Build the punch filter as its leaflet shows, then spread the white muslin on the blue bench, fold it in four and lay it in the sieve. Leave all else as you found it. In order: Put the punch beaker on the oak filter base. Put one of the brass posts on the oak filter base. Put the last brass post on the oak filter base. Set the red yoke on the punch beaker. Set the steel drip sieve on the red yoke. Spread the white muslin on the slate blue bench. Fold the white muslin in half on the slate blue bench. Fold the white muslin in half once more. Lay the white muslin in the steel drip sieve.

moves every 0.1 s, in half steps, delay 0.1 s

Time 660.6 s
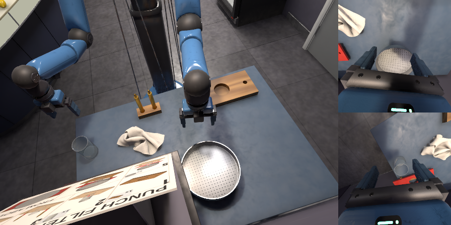C558 R372670359500600500600500501094e388635433 L505674340500600500600500501094e504627419

hold
L507500505500498500500
L518502513500494500500
L539508526500492500500
R501498502 L563512541500488500500
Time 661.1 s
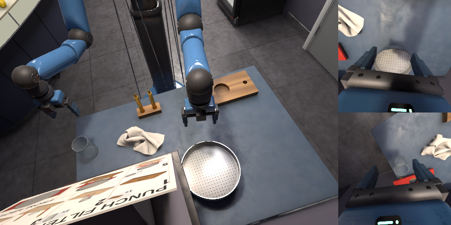C558 R372670358500600500600500501094e388635433 L508674341500600500600500504094e505628420

L582514551500486500500
L592514557500486500500
L596516560500486500500
L596516560500486500500
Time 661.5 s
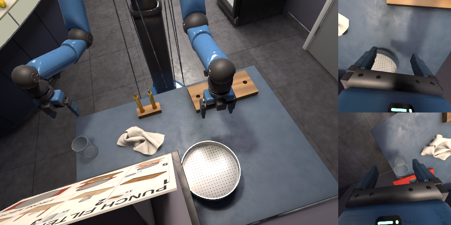C558 R372670359500600500600500501094e388635433 L526678353500600500599500514094e510633429

L597514557502486499500
L596512555502486499500
L592514552500486500500
L587514548499488498500
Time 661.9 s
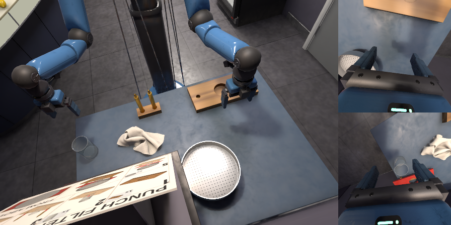C558 R372670359500600500600500501094e388635433 L547681365499600500597501525094e516636437

L568514538499490498500
L543512525499492498500
L522508511
L506502503502498499500
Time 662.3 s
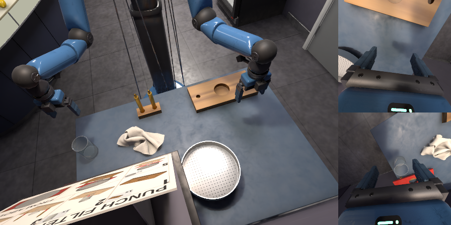C558 R372670359500600500600500501094e388635433 L560684372500600499595501531094e520637441

hold
hold
hold
B501500504
